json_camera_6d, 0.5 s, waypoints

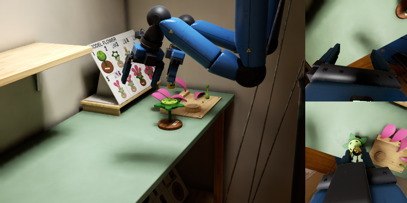R 72 -97 1638, -25 91 32, -4 -34 94, 35. L -45 -66 1335, -29 86 42, 92 13 36, 94. Base. Camera 665, -4 -94 -34
{"right": {"position": [0.072, -0.097, 1.638], "rotation": [-0.968, -0.222, -0.121, -0.039, -0.342, 0.939], "gripper": 0.035}, "left": {"position": [-0.045, -0.066, 1.335], "rotation": [-0.257, -0.496, 0.829, 0.923, 0.129, 0.363], "gripper": 0.094}, "base": [0.000, 0.000, 0.000]}

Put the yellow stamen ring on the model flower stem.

{"right": {"position": [0.066, -0.069, 1.637], "rotation": [-0.965, -0.219, -0.147, -0.066, -0.340, 0.938], "gripper": 0.027}, "left": {"position": [-0.044, -0.066, 1.335], "rotation": [-0.257, -0.496, 0.829, 0.923, 0.129, 0.363], "gripper": 0.094}, "base": [0.000, 0.000, 0.000]}
